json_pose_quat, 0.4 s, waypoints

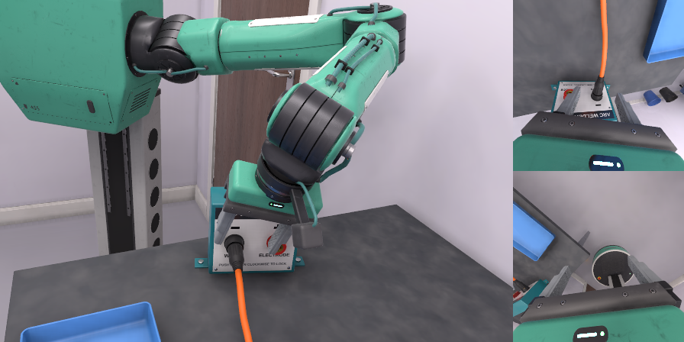R 569 103 236, 0 0 -100, 0 -100 0, 110. L 454 504 107, -26 -32 -91, 32 -92 23, 67. Base. Camera 913 589 430, -89 -16 -43, -21 97 8
{"right": {"position": [0.569, 0.103, 0.236], "rotation": [0.001, 1.000, 0.000, -0.001], "gripper": 0.110}, "left": {"position": [0.454, 0.504, 0.107], "rotation": [0.141, 0.967, 0.145, -0.154], "gripper": 0.067}, "base": [0.000, 0.000, 0.000]}

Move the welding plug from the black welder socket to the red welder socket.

{"left": {"position": [0.438, 0.484, 0.062], "rotation": [0.157, 0.965, 0.143, -0.153], "gripper": 0.040}}
